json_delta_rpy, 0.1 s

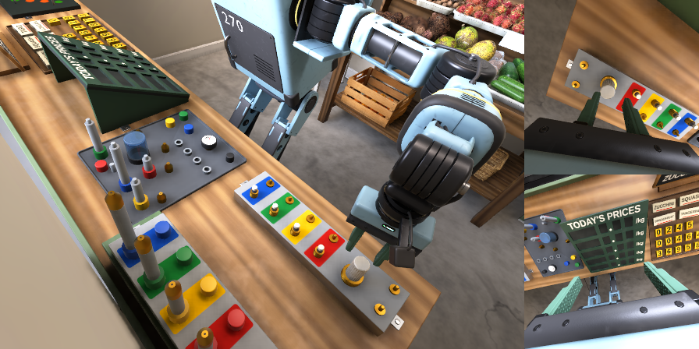R 438 -193 374, 0 0 -100, 0 -100 0, 110. L 394 658 125, 1 0 -100, 28 -96 0, 40. Base. Camera 739 676 575, -53 -43 -73, -72 68 12

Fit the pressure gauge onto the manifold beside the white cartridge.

{"left": {"position": {"x": -0.4, "y": -20.3, "z": 1.3}, "rotation": {"roll": 0.0, "pitch": 0.0, "yaw": 1.3}, "grip": 0.53}}
